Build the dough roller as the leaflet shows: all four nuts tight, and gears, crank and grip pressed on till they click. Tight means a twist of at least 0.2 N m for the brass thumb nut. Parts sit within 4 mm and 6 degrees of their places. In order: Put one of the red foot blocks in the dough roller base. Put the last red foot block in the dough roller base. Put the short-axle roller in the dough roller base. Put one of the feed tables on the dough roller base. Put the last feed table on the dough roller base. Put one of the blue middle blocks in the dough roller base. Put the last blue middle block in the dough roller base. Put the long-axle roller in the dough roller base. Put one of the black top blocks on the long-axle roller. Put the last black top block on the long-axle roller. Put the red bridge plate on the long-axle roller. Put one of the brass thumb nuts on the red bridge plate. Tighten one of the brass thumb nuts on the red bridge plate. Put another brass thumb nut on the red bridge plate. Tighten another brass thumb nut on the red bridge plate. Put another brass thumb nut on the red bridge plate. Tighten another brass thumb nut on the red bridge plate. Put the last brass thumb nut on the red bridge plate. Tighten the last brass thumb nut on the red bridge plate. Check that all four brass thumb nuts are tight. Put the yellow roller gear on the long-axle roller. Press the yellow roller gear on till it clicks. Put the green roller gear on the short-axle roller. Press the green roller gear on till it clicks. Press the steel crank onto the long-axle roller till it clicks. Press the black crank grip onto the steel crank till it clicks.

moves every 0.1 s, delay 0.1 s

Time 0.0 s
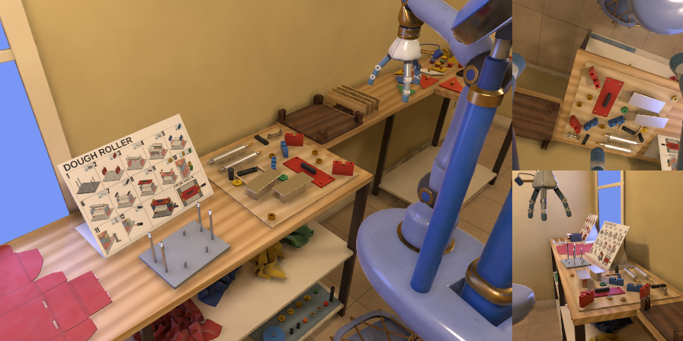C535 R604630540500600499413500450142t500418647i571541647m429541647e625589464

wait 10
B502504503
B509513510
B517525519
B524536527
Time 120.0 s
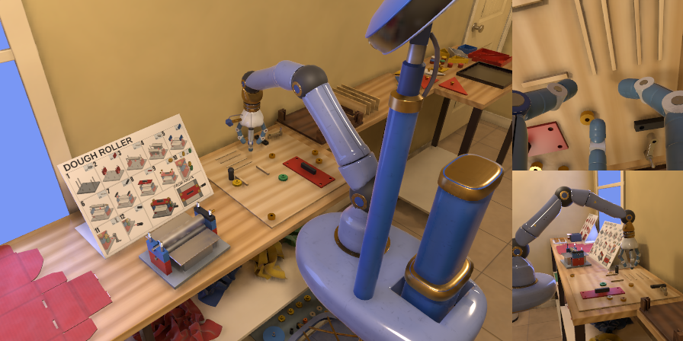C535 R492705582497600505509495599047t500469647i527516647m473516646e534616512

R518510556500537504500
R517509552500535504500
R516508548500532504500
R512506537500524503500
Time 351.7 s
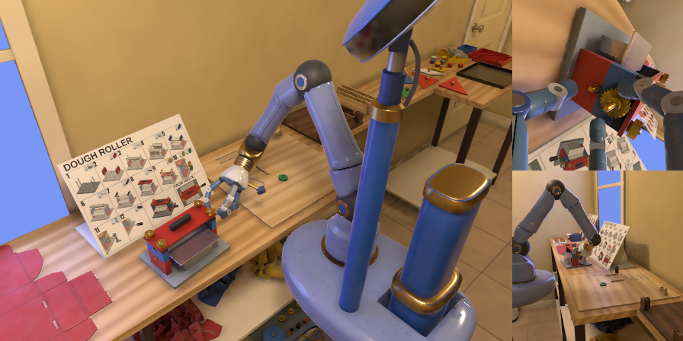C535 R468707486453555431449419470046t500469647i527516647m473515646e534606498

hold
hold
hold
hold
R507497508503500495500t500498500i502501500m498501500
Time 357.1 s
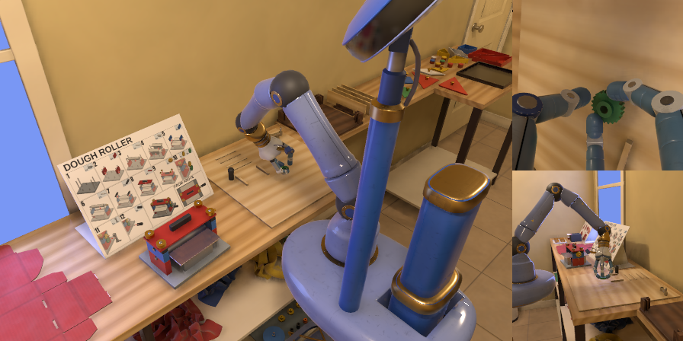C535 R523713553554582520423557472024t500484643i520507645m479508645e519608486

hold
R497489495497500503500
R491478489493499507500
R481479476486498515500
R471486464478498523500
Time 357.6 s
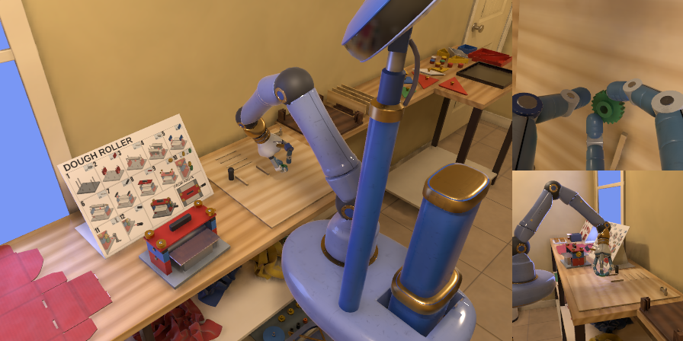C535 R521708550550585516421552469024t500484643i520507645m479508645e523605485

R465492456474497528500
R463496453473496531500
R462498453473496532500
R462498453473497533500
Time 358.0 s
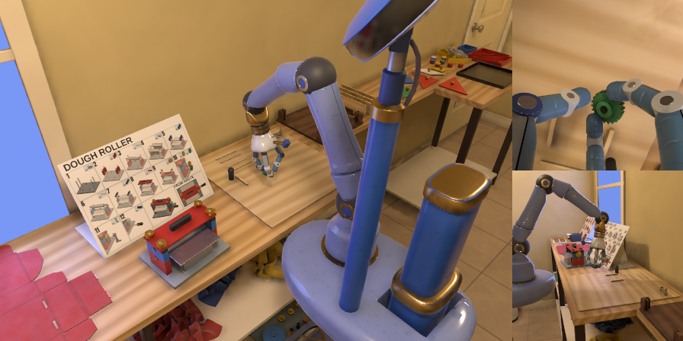C535 R506705532516598486411507455024t500484643i520507645m479508645e535599484

R462499454474497534500e510502512
R461500453475497535500
R462501454477498534500
R464502457479499532500
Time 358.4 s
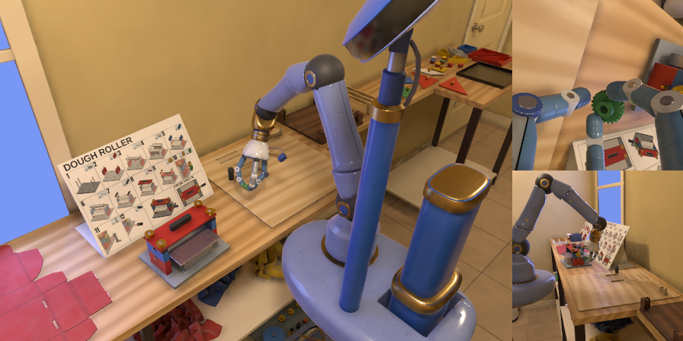C535 R489704510474583451424451458024t500484643i520507645m479508645e540600489

R469505463484500524500
R476509471490501515500
R482511478494501508500
R487511485497500504500
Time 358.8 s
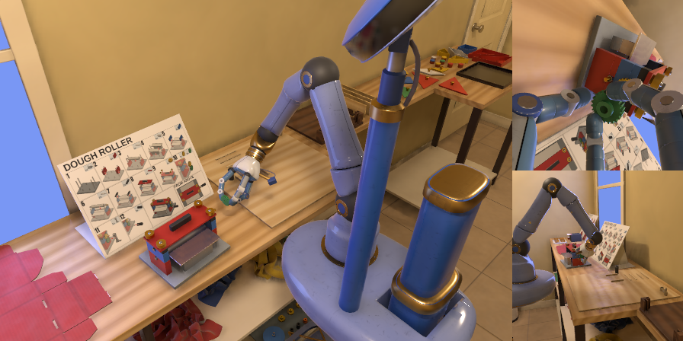C535 R475705494450556434447420472024t500484643i520507645m479508645e538605498

R493507491
hold
R500500500
hold
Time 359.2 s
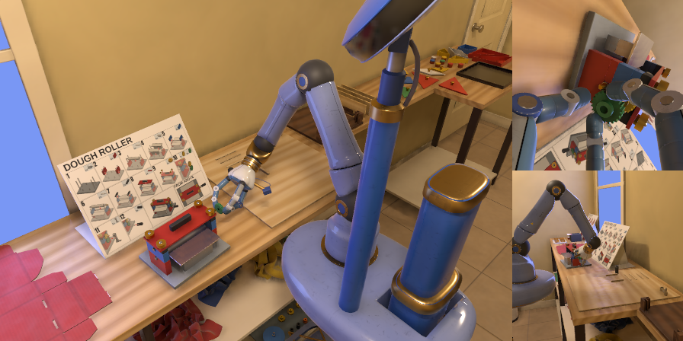C535 R472708489449553432449418474024t500484643i520507645m479508645e536607500

hold
R500507499500501500500
R499516498500502500500
R495518495500502500500
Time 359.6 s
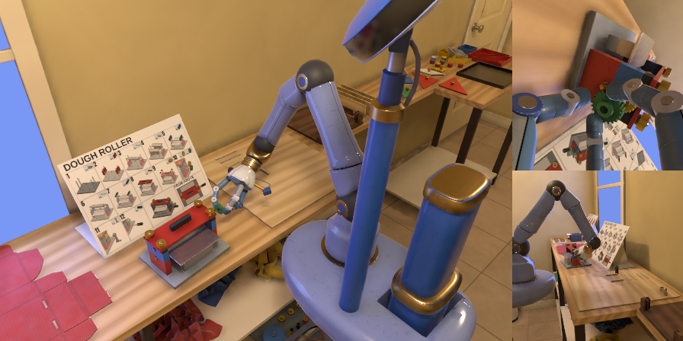C535 R472709489448553433449418475024t500484643i520507645m479508645e536607501

R492514491
R491507490500501500500
R493502492
R496500494
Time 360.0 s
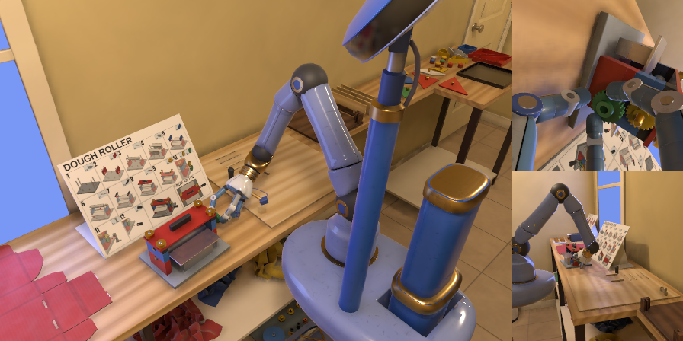C535 R468715486447552433449417476024t500484643i520507645m479508645e533611503

R496500496
R497500497
R497499497
R498499497
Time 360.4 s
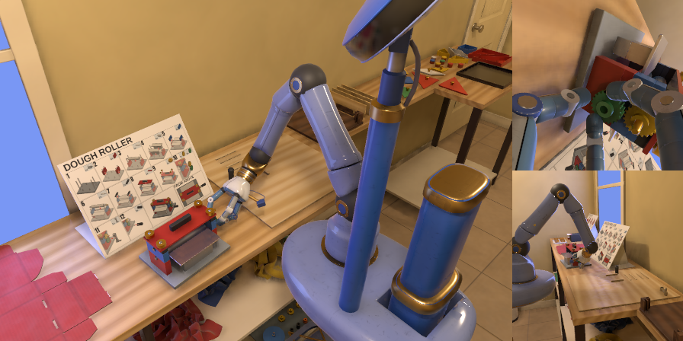C535 R467715484446552434449417476024t500484643i520507645m479508645e532611503

R497500497
R496500496
R496500496
R497500497
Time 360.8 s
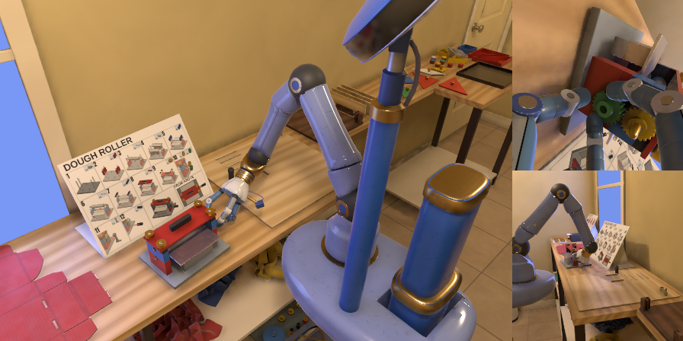C535 R465715483446552434449417476024t500484643i520507645m479508645e531611502

hold
hold
Ri491498497
Rt500498501i493500498m508499498
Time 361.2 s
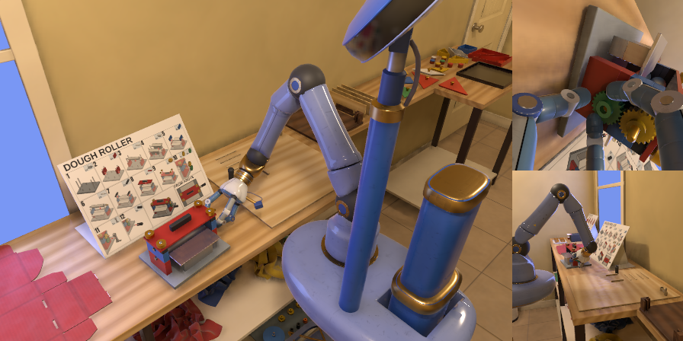C535 R465715482446552434449417476024t500484643i520507645m479508645e531611502

Rt500492502i500504500m502503500
Rt500487503i506507502m496506501
Rt500488502i507508502m495506501
Ri506507501m494505500
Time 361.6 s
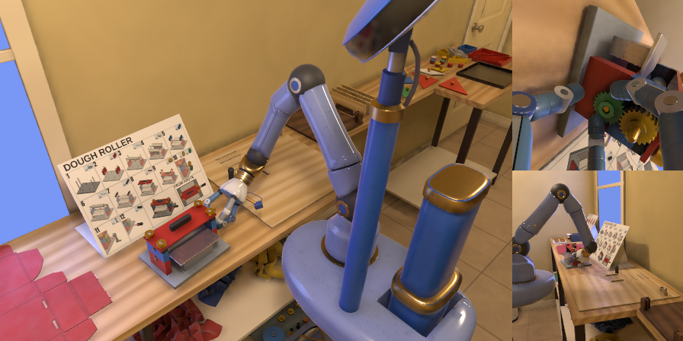C535 R465715482446552434449417476036t500474646i523511646m477512646e531611502

R500499499i505506501m497503500
Ri505506501m499501500
Ri504506501
R501499503501497499500i505507501
R504498508503492498500t500501500i503505502
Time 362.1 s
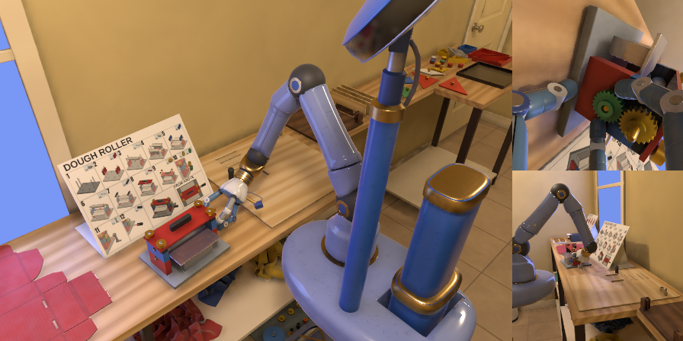C535 R465715482446552434449417476045t500469646i526513645m473516646e531611502

R505498509503492497500t500506500i495497501m505497500
R505499507t500512500i490493500m510494500
Rt500512500i489492499m510494500
Rt500501500i497498499m502499500
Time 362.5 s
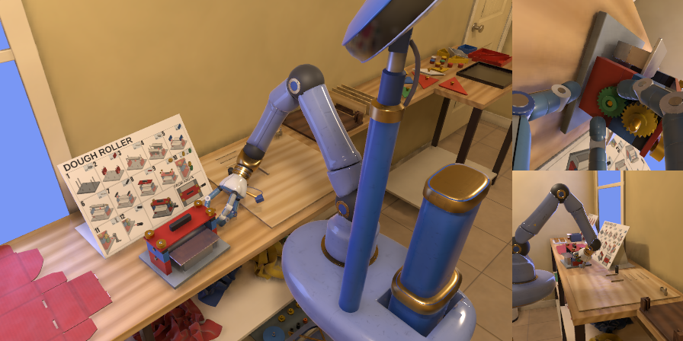C535 R467715485454556431449420469037t500475647i524514647m477513647e531611502

Rt500508497i488493495m511493495
Rt500503500i497498500m503498500
R499500500i498499501m503498501
R499500499t500502500i498499500m502499500
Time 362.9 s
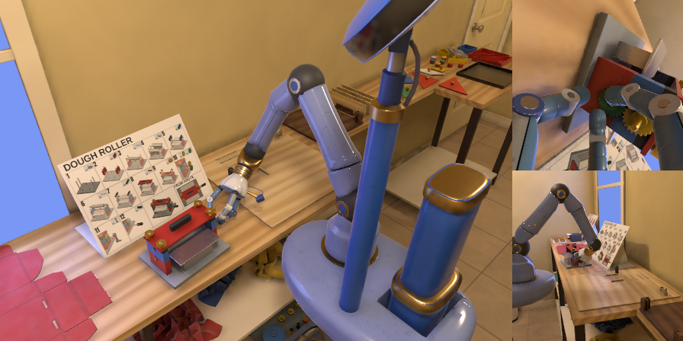C535 R467715485454556431449420469015t500484645i514508644m487508645e531611502

R499500498t500513494i484491491m516491491
R499500498t500499501i500500501m499501501
R498500498m495503503
R498500498t500493503
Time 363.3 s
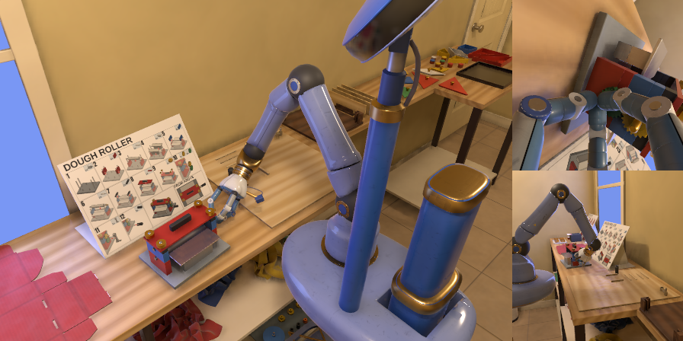C535 R467715485454556431449420469001t500490644i507504642m493504643e530611502

R498499498
R498499498
R498500498
R498500497
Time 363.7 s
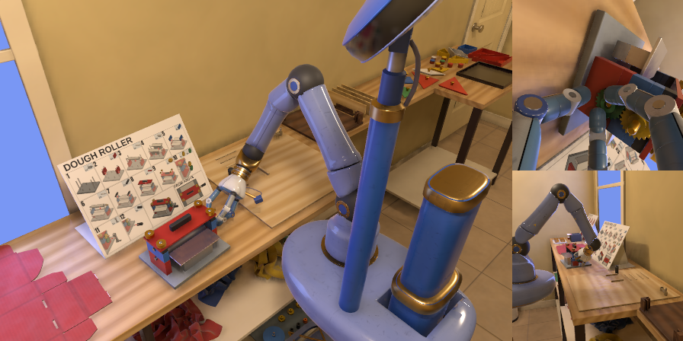C535 R466715484454556431449420469017t500483647i514508647m486508647e530611501

R497500497
R497500497
R497500497
Ri500503501m499502501
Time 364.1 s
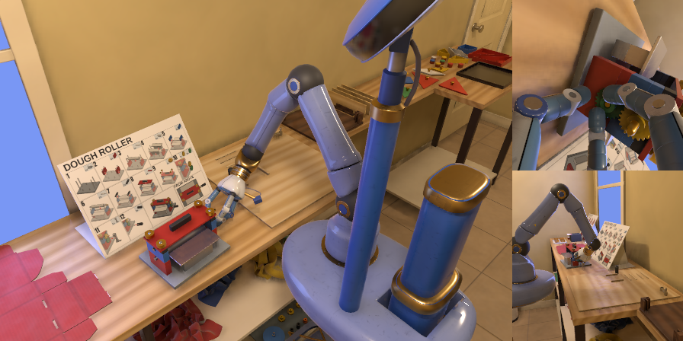C535 R465715483454556431449420469016t500483647i514506646m486507646e530611501

R499501499m498503501
R501501500t500499500i501505501m497504501
R503501502t500493500i507508501m491507501
R503500503t500488500i514512501m485510501
R503500503t500488500i517512500m486509500
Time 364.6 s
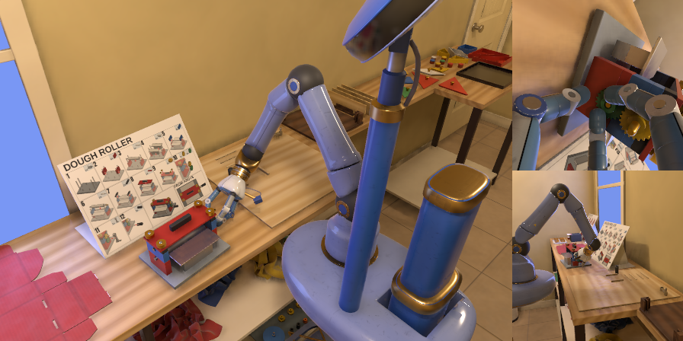C535 R466715484454556431449420469021t500481647i515509646m484509646e530611501

Rt500492500i515510499m493504500e498500498
R501500501i504501500m499500500
Ri498496500
Ri495495500
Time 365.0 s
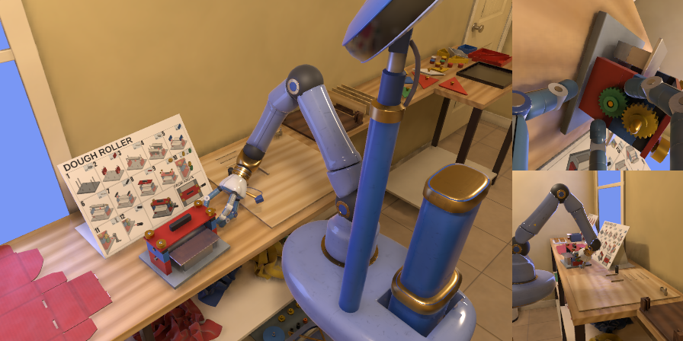C535 R466715485454556431449420469051t500469647i532520646m472517647e530611501

hold
R499499499i498499500
hold
hold
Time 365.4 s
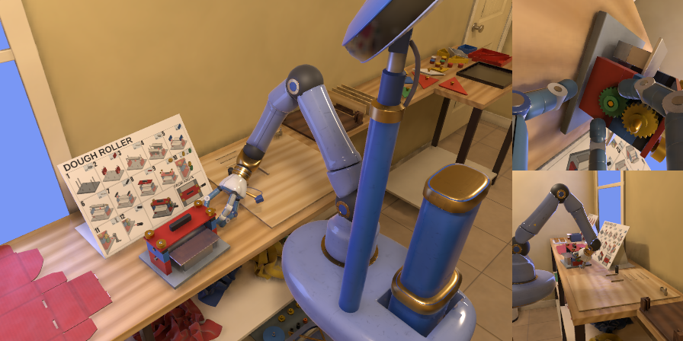C535 R466715485454556431449420469046t500469647i527516646m473516647e530611501

hold
R498502497
R496503494t500503500i498499500m503498500
R496502494t500505500i493496500m505497500
R496500495t500505500i492495500
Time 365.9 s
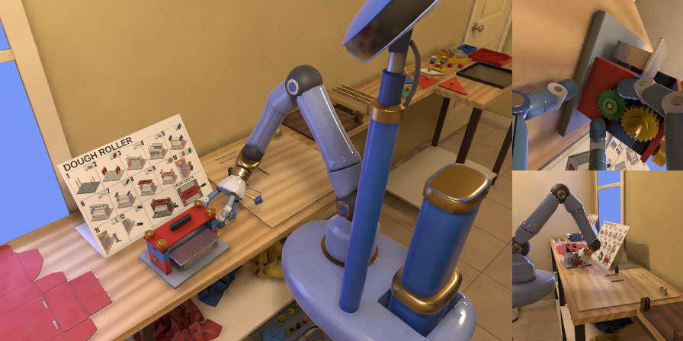C535 R465715483454556431449420469045t500470647i526515646m474515647e529611501

Rt500505500i496497500m505497500
R498500498t500505500i501501500m505498500
Rt500501499i497499499m502500499
R499500499t500503498i493497497m506498497
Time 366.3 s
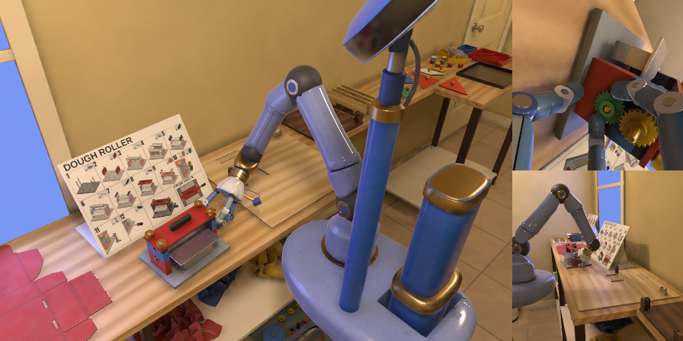C535 R464716482454556431449420469032t500476647i522511647m478511647e529611501

Rt500505497i488495496m510496496
Rt500506498i488495496m511496496
hold
Ri489496496
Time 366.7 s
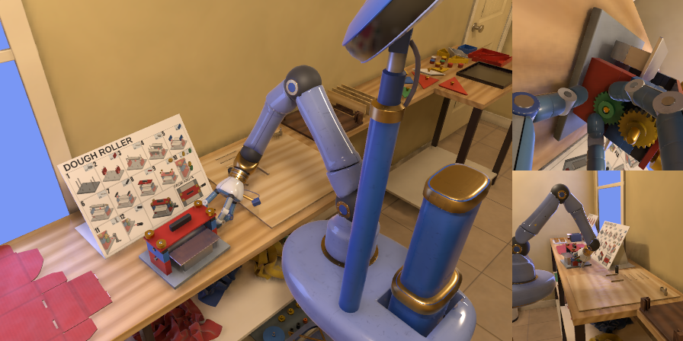C535 R464715482454556431449420469026t500481644i520509646m479509646e529611501

R501500501
hold
R502500502
R502500503
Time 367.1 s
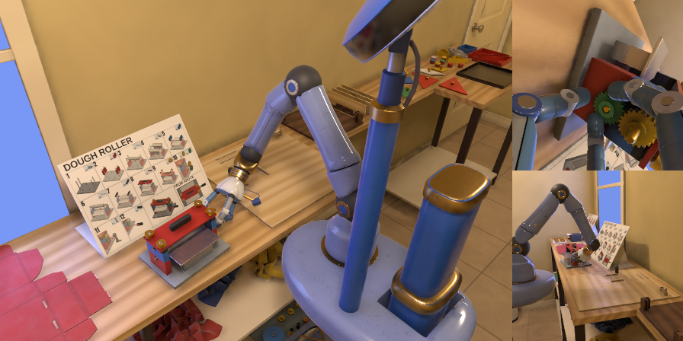C535 R464715482454556431449420469025t500483644i520508646m479509646e529611501

R502500503
R502500502t500502500i490498497m509498497
R502500502
R502500502
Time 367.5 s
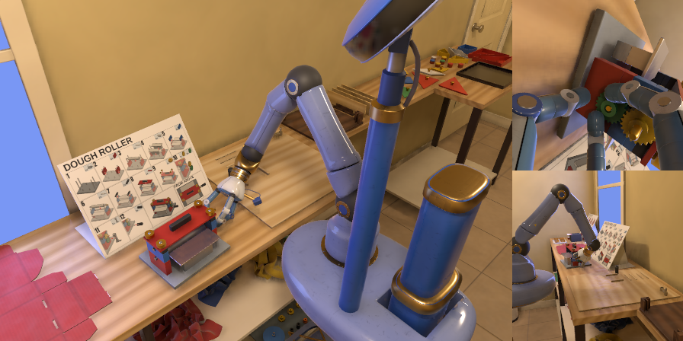C535 R465716483454556431449420469020t500484644i517507645m483508645e529611501

Rt500494503i503505502m498504502
Rt500491503i507508503m494506503
Rt500487502i513513502m488510502
Rt500489501i514512501m487510502
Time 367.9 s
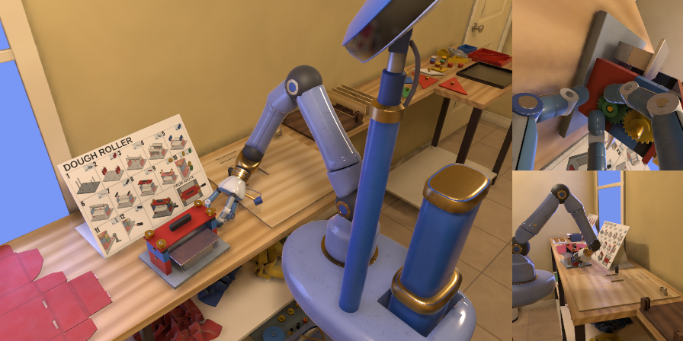C535 R466716484454556431449420469024t500480646i517508646m482509646e529611501

Rt500493500i509507500m493504500
Ri502500500m499500500
Ri498497500
R501500500
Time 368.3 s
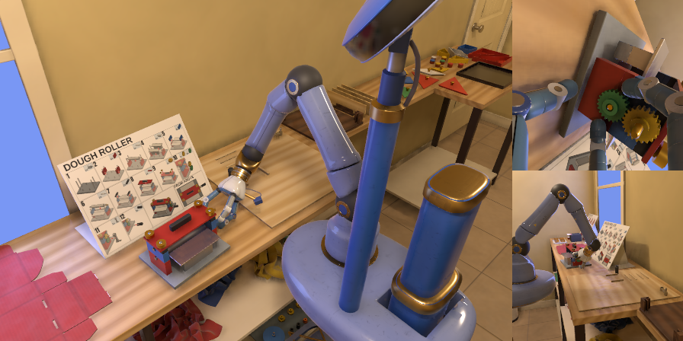C535 R466716484454556431449420469049t500469647i529519647m472517647e529611501

R503500503
R506499506
R508498509
R509497510
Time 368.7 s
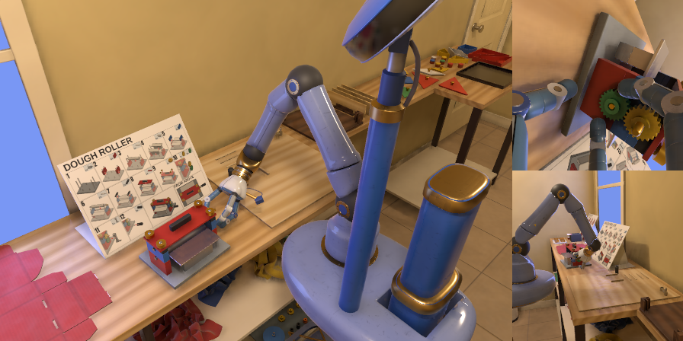C535 R467716485454556431449420469046t500469646i527516647m473516647e530611502

R506497507
hold
hold
hold
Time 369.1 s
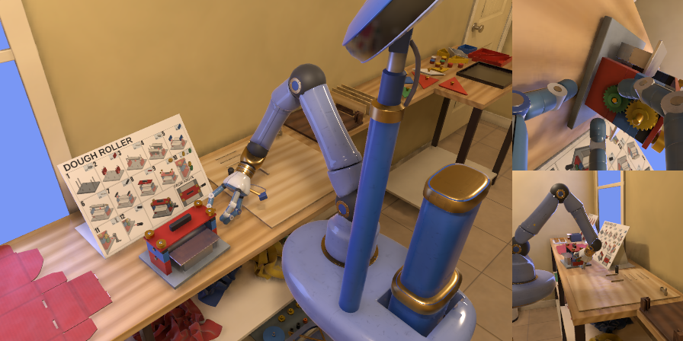C535 R469715488454556431449420469046t500469646i527516647m473516647e531610502

R501500500
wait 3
B500497500
B500488500
R501500500 B500476500
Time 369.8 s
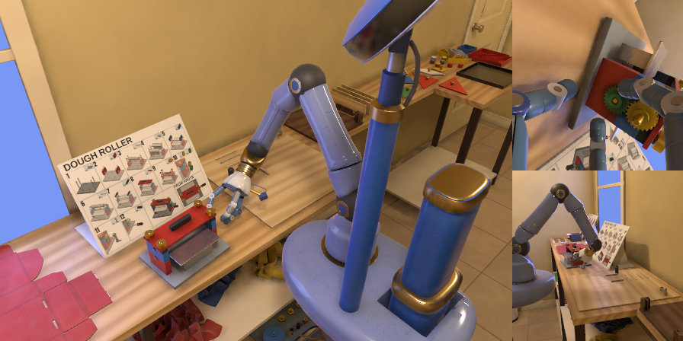C535 R470715488454556431449420469046t500469646i527516647m473516647e532610502

B500464500
B500456500
B500451501
B500449501
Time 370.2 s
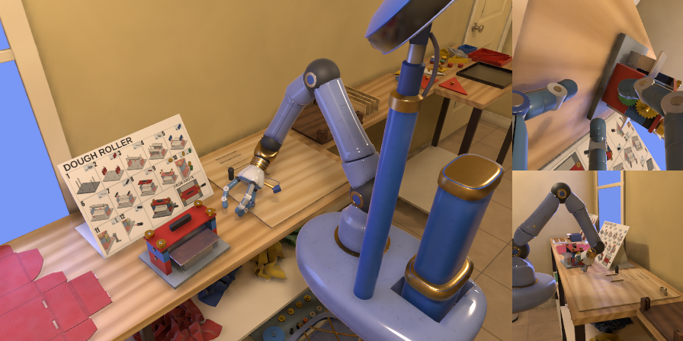C535 R482715499454556431449420469046t500469646i527516647m473516647e542610512

B500449500
B500455500
B500465500
B500477500
